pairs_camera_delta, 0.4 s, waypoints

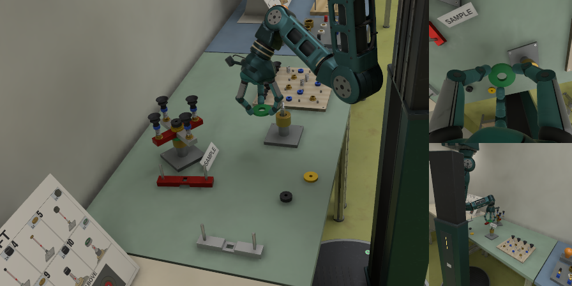R 126 -99 1346, 10 81 58, 92 -30 25, 49, tips 0 -29 152, 29 17 152, -31 18 152. Base. Camera 877, -12 -80 -59

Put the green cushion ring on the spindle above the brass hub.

position x=+62 y=-50 z=+33 rotation rx=+2.9 ry=+17.1 rz=+11.7 grip=-15 thumb thumb_x=+0 thumb_y=+5 thumb_z=-2 index index_x=-7 index_y=-3 index_z=-2 middle middle_x=+6 middle_y=-3 middle_z=-1 | base forward=+0 left=+0 turn_left=+0.0
